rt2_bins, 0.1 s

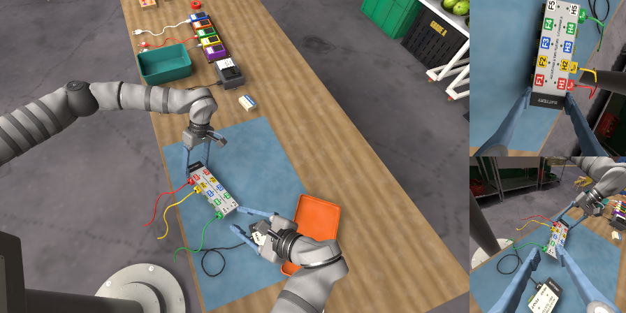R 614 -51 175, -33 75 -58, 74 59 33, 34. L 577 223 51, -33 -25 -91, -88 -26 40, 69. Camera 515 -240 871, 22 46 -86, 89 -46 -2

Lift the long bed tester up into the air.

0 129 127 131 130 130 126 185 123 123 133 124 147 137 133
